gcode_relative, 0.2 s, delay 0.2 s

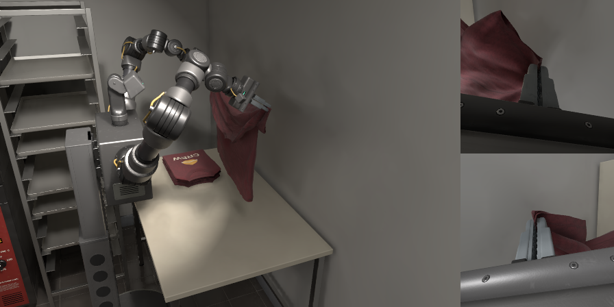R 522 -357 675, 84 -7 -54, -54 -5 -84, 3. L 509 243 671, 84 -7 -54, 54 2 84, 3. Base. Camera -16 -1478 1079, 31 85 -43, 94 -34 1

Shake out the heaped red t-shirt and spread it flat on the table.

T1 G91 G1 X1.5 Y0.5 Z25.1 A0.0 B-2.5 C0.1 S0.0
T2 G91 G1 X1.2 Y0.3 Z27.2 A-0.6 B-2.5 C0.3 S0.0
